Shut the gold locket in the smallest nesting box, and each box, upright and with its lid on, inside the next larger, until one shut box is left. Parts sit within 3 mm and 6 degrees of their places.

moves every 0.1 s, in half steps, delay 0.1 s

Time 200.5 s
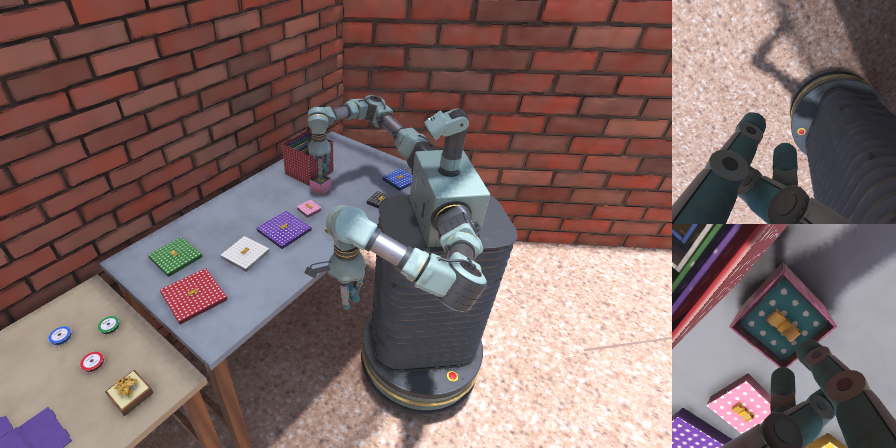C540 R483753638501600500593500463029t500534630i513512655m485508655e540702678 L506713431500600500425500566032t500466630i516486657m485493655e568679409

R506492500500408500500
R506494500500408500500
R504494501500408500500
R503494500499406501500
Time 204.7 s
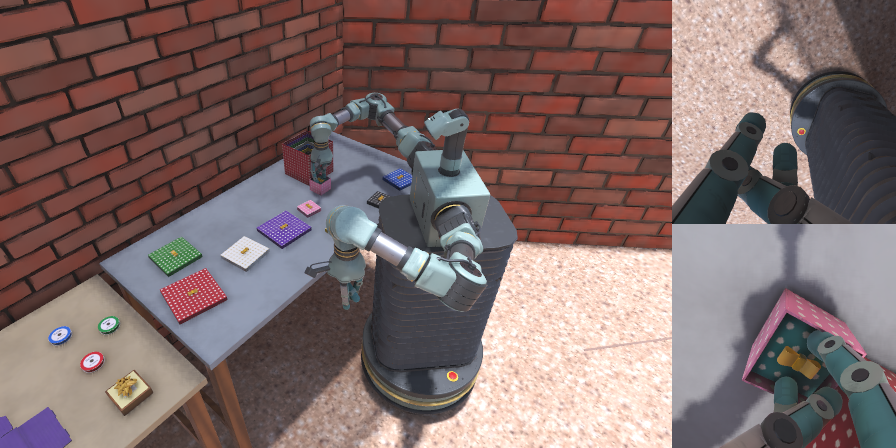C540 R485762638501600500424501565043t500534630i523515656m478515656e542700679 L506713431500600500425500566032t500466630i516486657m485493655e568679409

Ri520505501m483503501
Ri522502501m480501501
Ri523499500m477498501
Ri524498500m476498501
Ri524498500m476498500
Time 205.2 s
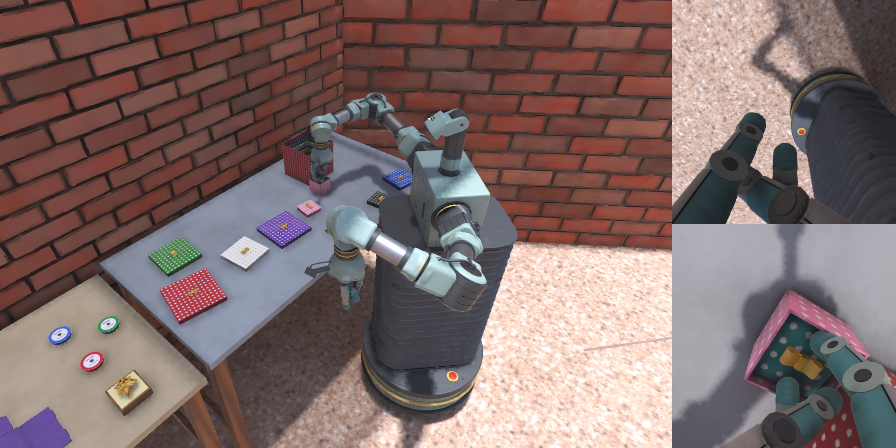C540 R485762638501600500424500565043t500534630i523515656m478515656e542700679 L506713431500600500425500566032t500466630i516486657m485493655e568679409

hold
hold
R503484500
R503470500
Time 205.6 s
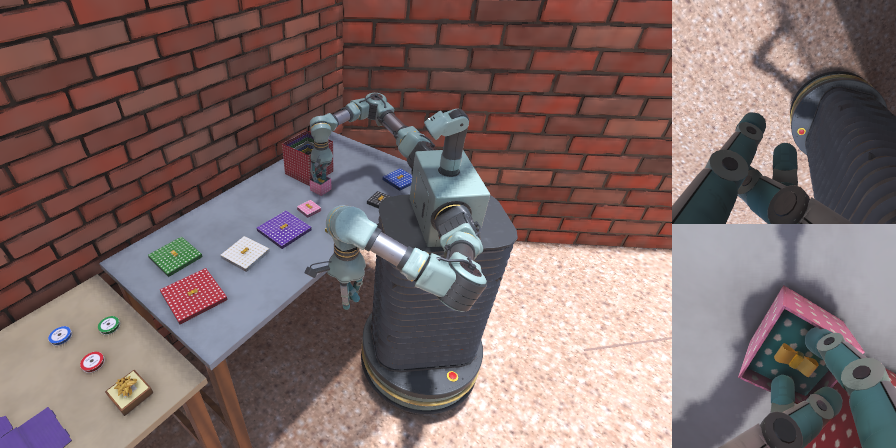C540 R485762638501600500424500565040t500534630i524512656m479511655e542700679 L506713431500600500425500566032t500466630i516486657m485493655e568679409

R501450499
R503432500
R501408499
R503390500
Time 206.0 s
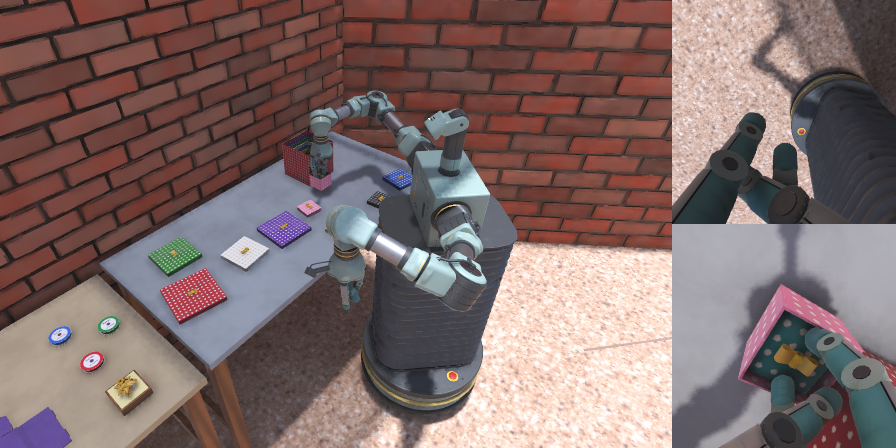C540 R485754638501600500424501565040t500534630i524512656m479511655e542697679 L506713431500600500425500566032t500466630i516486657m485493655e568679409

R501370501e499438483
R501358501500502500500e499426477
R499358507500508500500
R496370513500518500500
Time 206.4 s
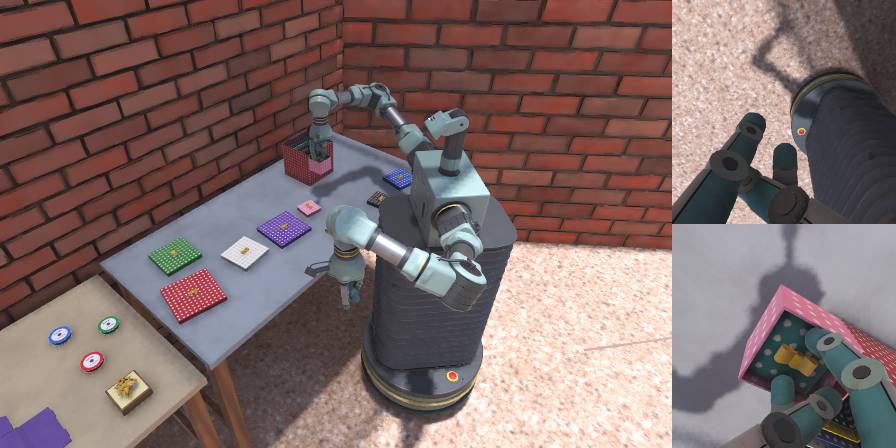C540 R484732638500600500425500566040t500534630i524512656m479511655e543688677 L506713431500600500425500566032t500466630i516486657m485493655e568679409

R488392524500534500500
R481416537500548500500
R475442550500564500500
R471460558500576500500
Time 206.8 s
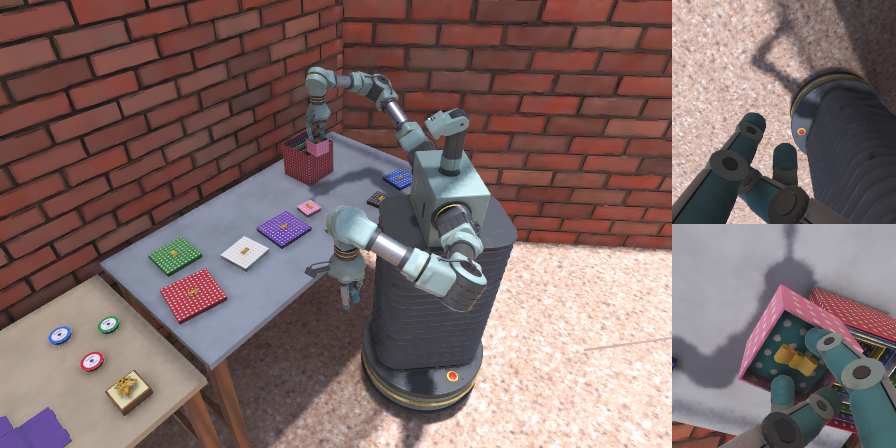C540 R482714643500600499440501580040t500534630i524512656m479511655e543678672 L506713431500600500425500566032t500466630i516486657m485493655e568679409

R467474565501586499500
R464478568501590499500
R464480571501592499500
R464478571501592501500
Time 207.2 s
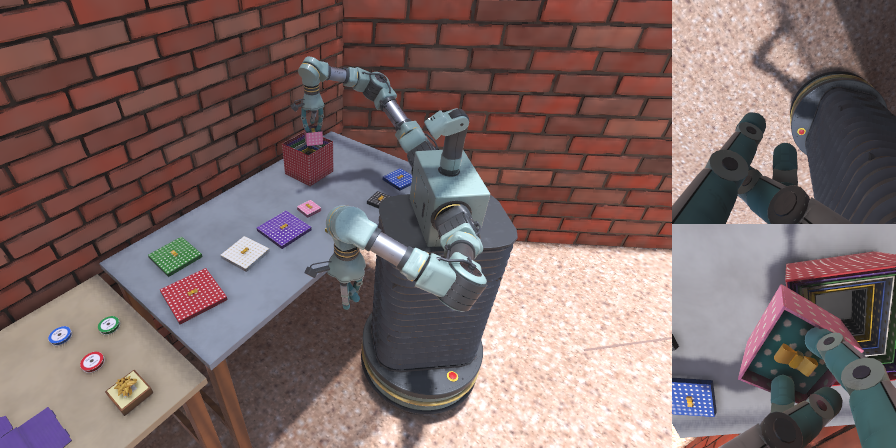C540 R476710654501600499486501599040t500534630i524512656m479511655e541675670 L506713431500600500425500566032t500466630i516486657m485493655e568679409

R466480569501590501500
R467486565501586501500
R471504558501576501500
R476524549501566501500
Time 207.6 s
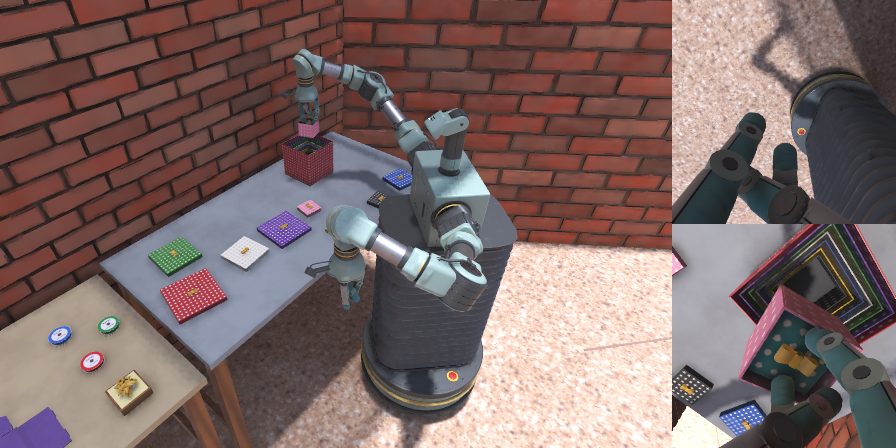C540 R469707666500600499538501592040t500534630i524512656m479511655e536673666 L506713431500600500425500566032t500466630i516486657m485493655e568679409

R481552537500550500500
R488576527500534500500
R493596516500520500500
R499604507
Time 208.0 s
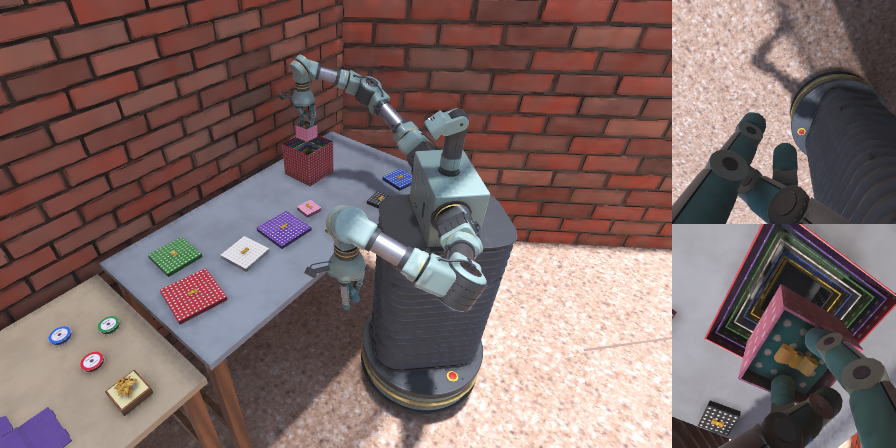C540 R466717672500600499563501578040t500534630i524512656m479511655e533678667 L506713431500600500425500566032t500466630i516486657m485493655e568679409

R501596501
R503580500
R504558498
R504540498
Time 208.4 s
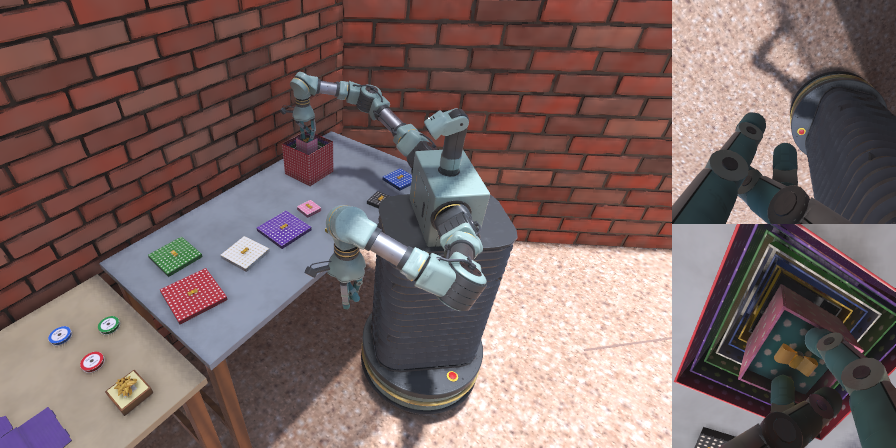C540 R466733672500600499565501576040t500534630i524512656m479511655e535688672 L506713431500600500425500566032t500466630i516486657m485493655e568679409

hold
hold
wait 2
R506504500504498498500
R507512501508496494500
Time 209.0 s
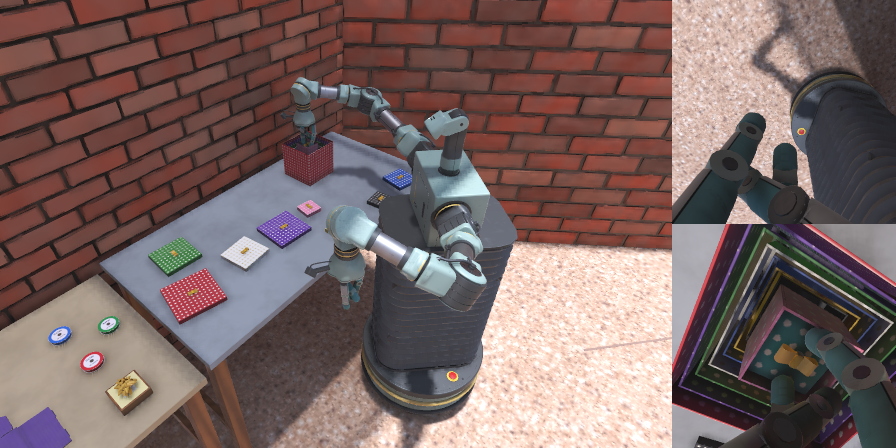C540 R466737672500600499565501576040t500534630i524512656m479511655e535691674 L506713431500600500425500566032t500466630i516486657m485493655e568679409

R507524501508496494500
R506530500
R503542500
R501550501
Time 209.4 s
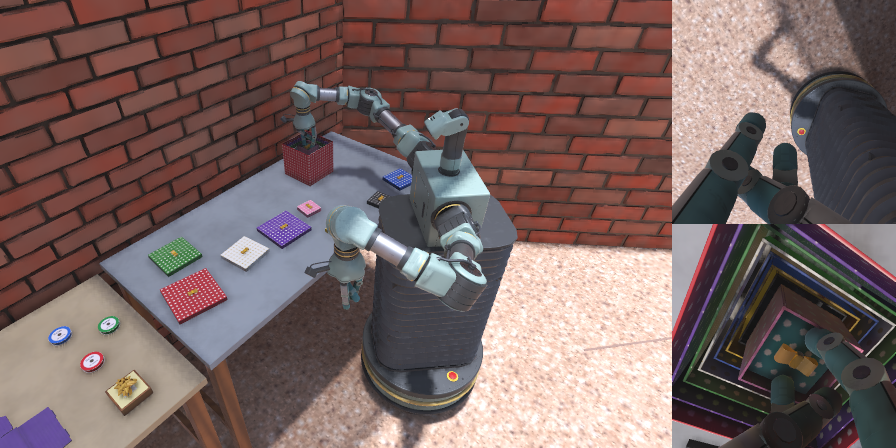C540 R466741673503600503563496577040t500534630i524512656m479511655e535692674 L506713431500600500425500566032t500466630i516486657m485493655e568679409

R501560501
R501562501
R503554500
R501542499
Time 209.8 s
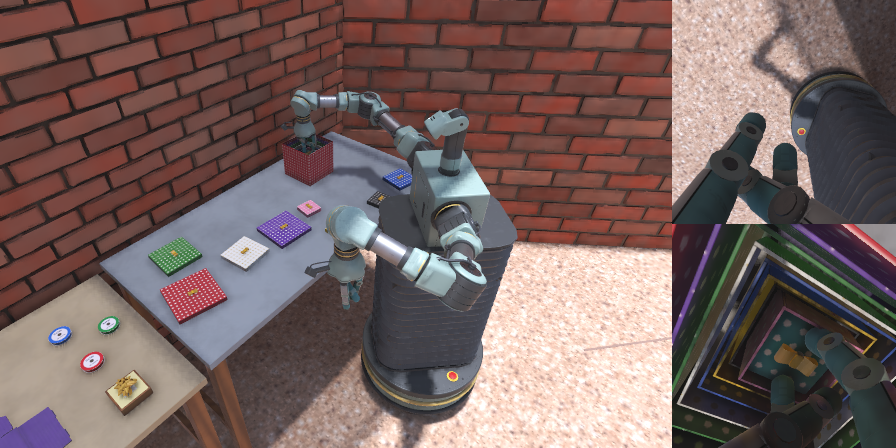C540 R466751673503600503563496577040t500534630i524512656m479511655e535697675 L506713431500600500425500566032t500466630i516486657m485493655e568679409

R501530499
R501520499
R503510500
hold
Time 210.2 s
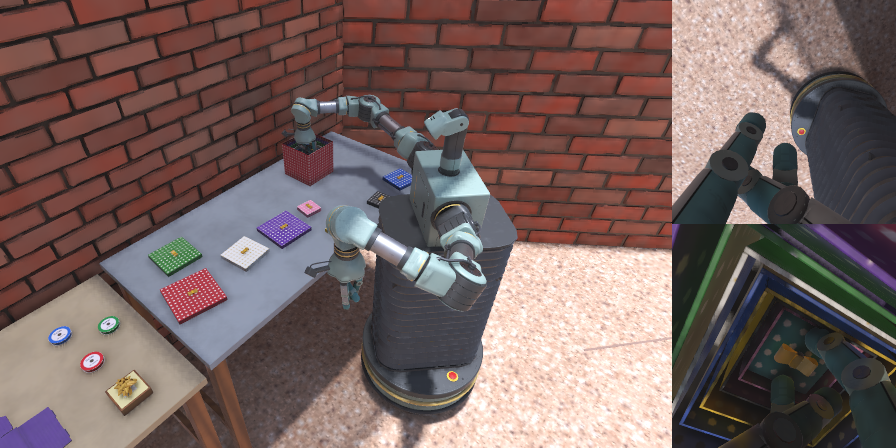C540 R466758673503600503563496577040t500534630i524512656m479511655e535701676 L506713431500600500425500566032t500466630i516486657m485493655e568679409

hold
hold
R500496497
R498496496
hold
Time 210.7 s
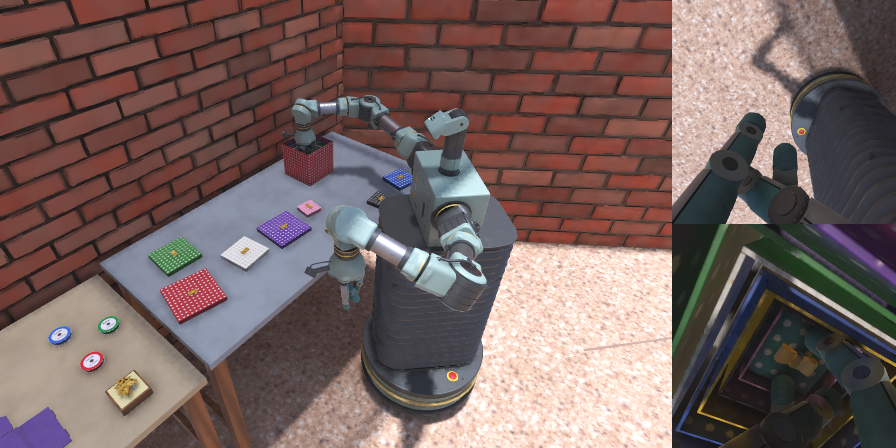C540 R466759673503600503563496577040t500534630i524512655m479511655e535701676 L506713431500600500425500566032t500466630i516486657m485493655e568679409

hold
hold
hold
Ri488498500m505497500
R503492500i487498500m506497500
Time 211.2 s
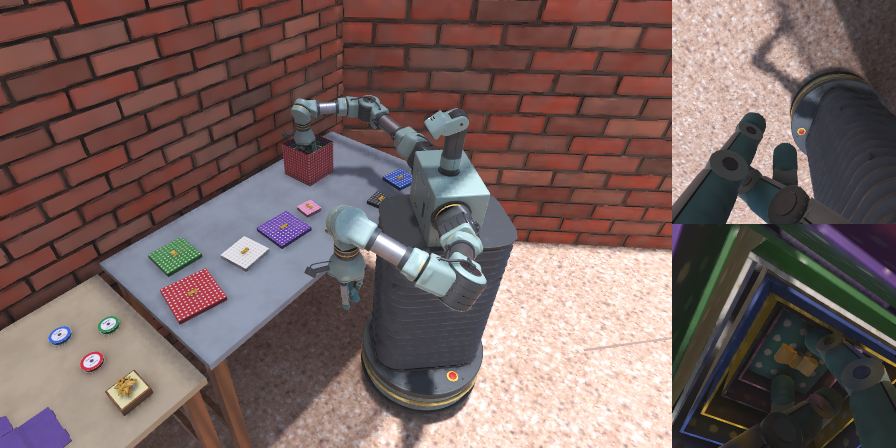C540 R466759672503600503563496577040t500534630i524512655m479511655e535701675 L506713431500600500425500566032t500466630i516486657m485493655e568679409

R503476500i486499499m507497500
R503454500i491500498m506498500
R501422499i498501499m503499500
R501398499i500500499m501499500
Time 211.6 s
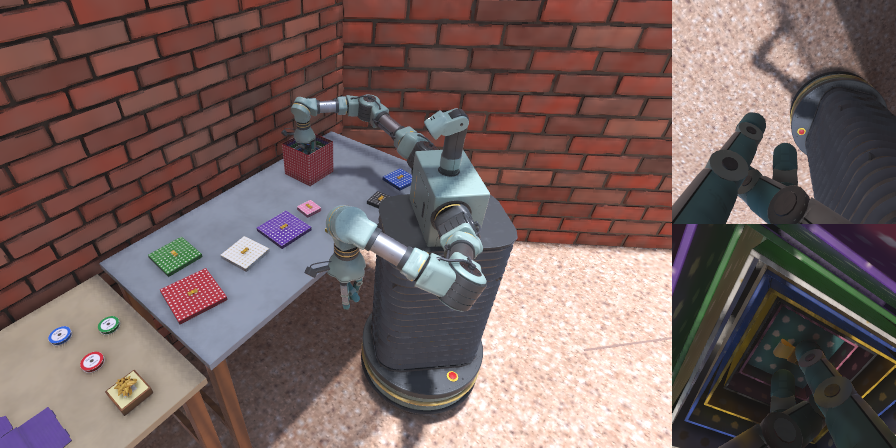C540 R466756673503600503563496577029t500534630i511511655m484509656e535700675 L506713431500600500425500566032t500466630i516486657m485493655e568679409

R503392497i504502501
R503404497i505503501
R504426498501498499500
R503448500
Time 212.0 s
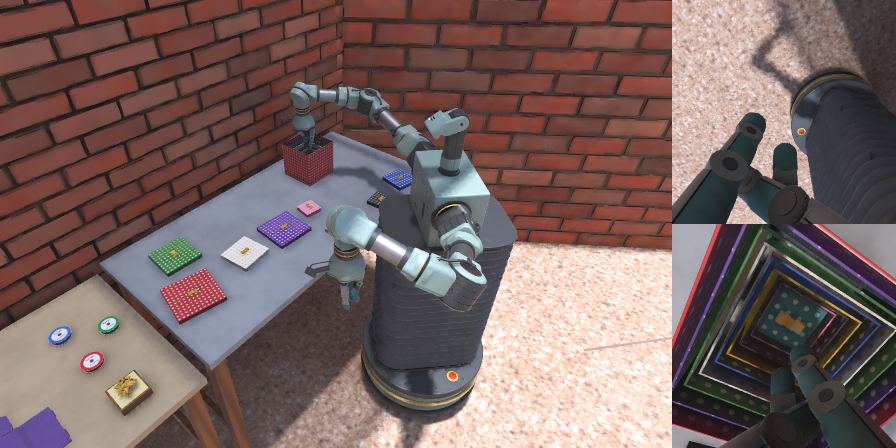C540 R466739672502600503563496577026t500534630i508510655m485508656e534691673 L506713431500600500425500566032t500466630i516486657m485493655e568679409

R503470500
hold
hold
hold
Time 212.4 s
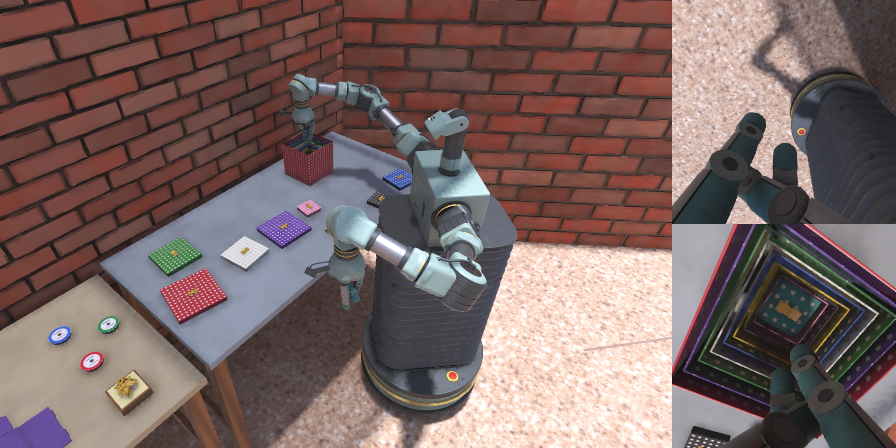C540 R466733672503600503562495578026t500534630i508510654m485508656e533688671 L506713431500600500425500566032t500466630i516486657m485493655e568679409

Rt500499501i504502501
Rt500485511i513507502m491505501
Rt500454524i528514503m473516501
Rt500424524i546523499m456527496
Rt500405506i552526492m457526492
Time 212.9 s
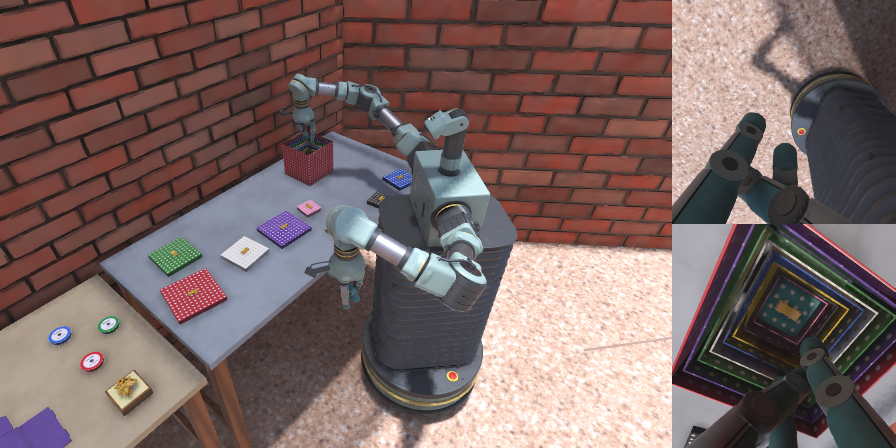C540 R466733672503600503562495578028t500505648i521516657m470516657e533688671 L506713431500600500425500566032t500466630i516486657m485493655e568679409

Rt500432496i539520491m467520490
Rt500464492i526514490
Rt500485494
Rm496502498
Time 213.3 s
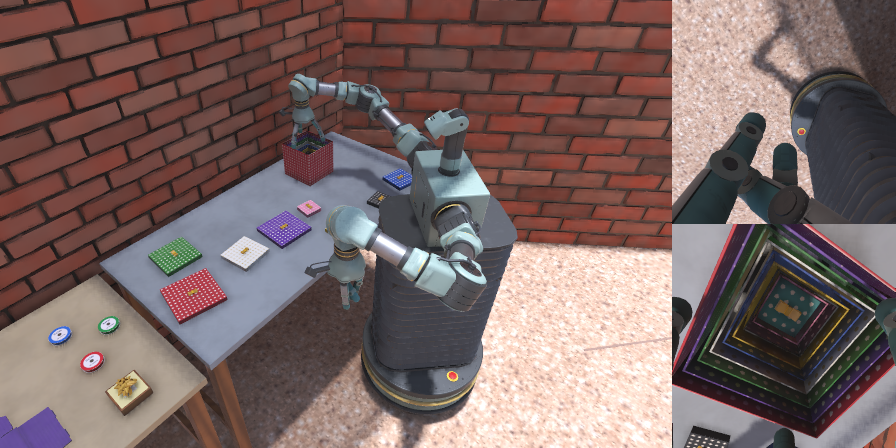C540 R466733672503600503562495578139t500424650i566539649m431540648e533688671 L506713431500600500425500566032t500466630i516486657m485493655e568679409

R503498497t500499498i499499498m502499499
R504498479500502500500t500511499i491494499m510494499
R507500454499504501500t500513499
R510500416499508501500t500510499i491495499m509495499
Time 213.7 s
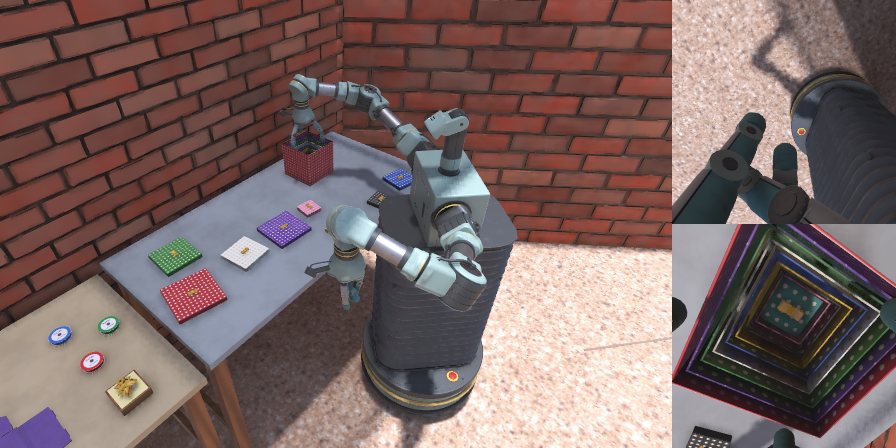C540 R466733671503600503563495578130t500427647i563537647m437537647e533688671 L506713431500600500425500566032t500466630i516486657m485493655e568679409

R513502386499510501500t500506500i491495500m510494500
R517502362499512501500t500505500i490494500m510494500
R518504352497512503500t500505500i490494500m511494500
R517502347497512503500t500506500i490494500m510494500
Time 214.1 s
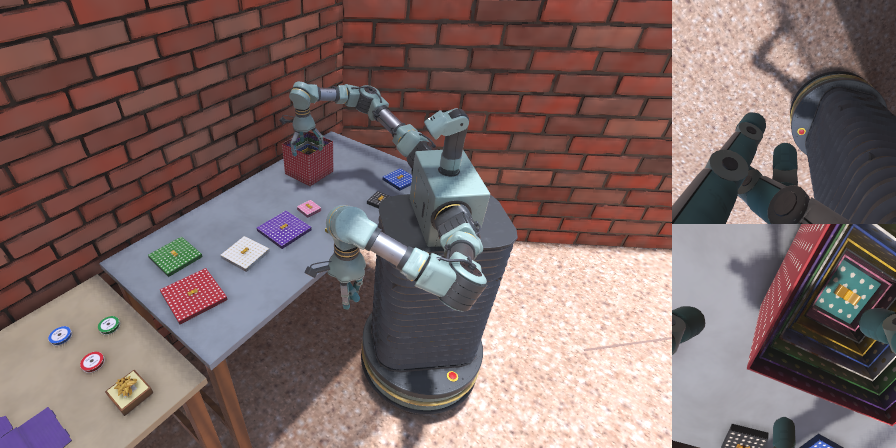C540 R468734651502600503567496574107t500436647i552530647m448530647e533689671 L506713431500600500425500566032t500466630i516486657m485493655e568679409

R517504347497512503500t500507500i490494500m510494500
R519506348496512502500t500508500i490494499m510494498
R519514351496512502500t500509500i490494495m510494494
R517540362496512502500t500509500i490494491m510494490
